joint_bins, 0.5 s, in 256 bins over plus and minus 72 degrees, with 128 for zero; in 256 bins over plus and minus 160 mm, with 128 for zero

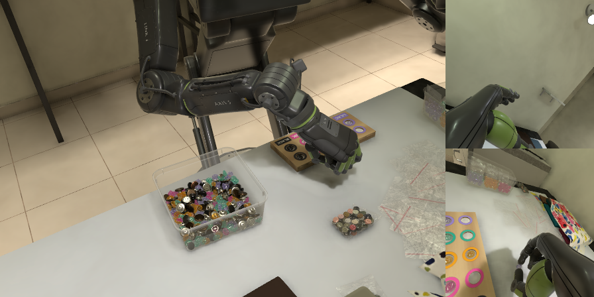R joints 40 12 -40 88 50 -77 -11, 495 15 28, -10 6 -99, 55 84 -1, 1, tips 18 34 106, 19 57 108, 6 44 68, -10 42 60, -21 40 54. L joints 38 39 -16 120 46 -44 89, 544 132 389, 38 -92 -11, -91 -35 -22, 96, tips 15 12 123, 21 -106 124, 4 -106 125, -13 -107 122, -28 -104 102. Torso joints 342. Camera 1066 -311 602, -77 15 -62, 26 96 -9

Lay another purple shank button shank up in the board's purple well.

124 111 123 124 136 127 142 1 128 128 128 128 128 128 128 128 128 128 128 128 128 128 128 128 128 128 128 128 128 128 255 128 128 128 128 128 128 128 128 128 128 128 128 128 128 128 128
